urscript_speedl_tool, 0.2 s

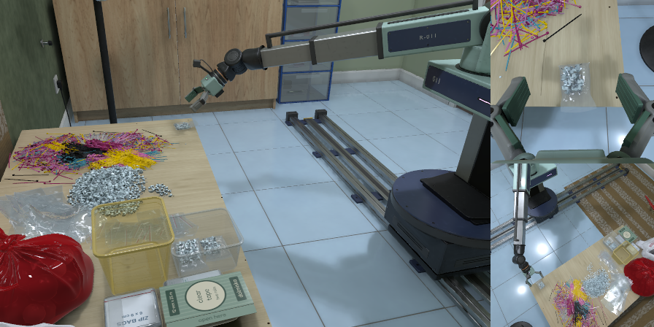R -189 511 1395, -73 64 -22, -28 0 96, 96. Camera 598, 1 47 88, 100 -2 0

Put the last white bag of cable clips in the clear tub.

speedl(in_tool([-0.017, 0.004, 0.051, 0.00, 0.00, 0.00]), a=5)
rq_move(0)
